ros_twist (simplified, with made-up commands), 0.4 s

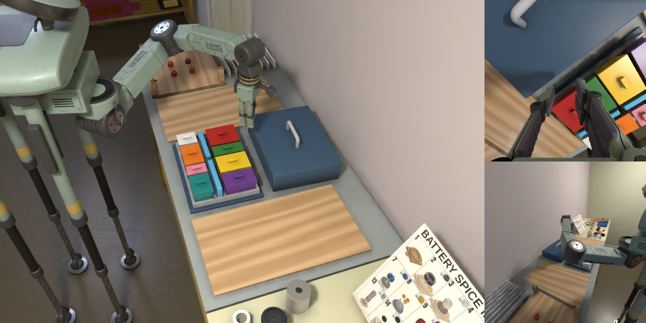R 684 48 147, 0 0 -100, -43 -90 0, 33. Base. Camera 609 -1097 1082, 3 71 -70, 100 -5 -1

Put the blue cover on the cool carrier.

twist: {linear: {x: 0.098, y: -0.015, z: 0.015}, angular: {x: 0.02, y: 0.00, z: -0.72}}
gripper: {position: 0.033}
cmd_vel: {linear: {x: 0.000, y: 0.000}, angular: {z: 0.000}}
